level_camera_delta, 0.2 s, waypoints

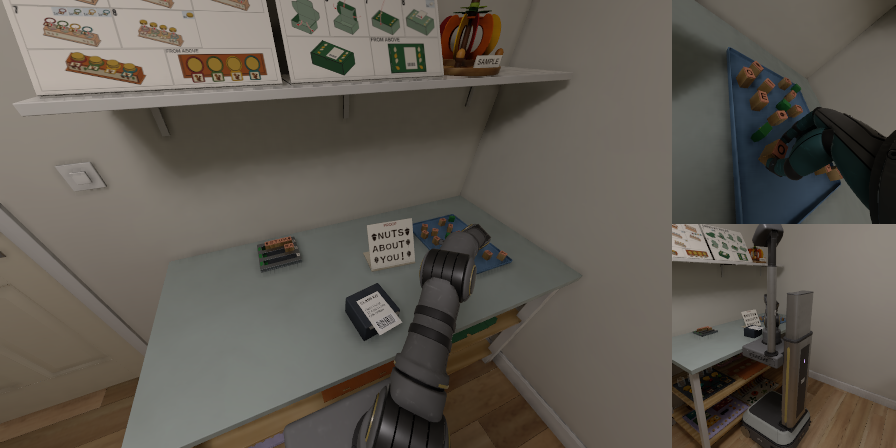R 448 630 632, 4 100 8, 43 -8 90, 11, tips 12 22 104, 13 54 105, 6 36 57. Base. Camera 677, 0 62 79, 100 0 0

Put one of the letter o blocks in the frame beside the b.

R490470500500500500489t501510498i501490497m500500498 B500501500
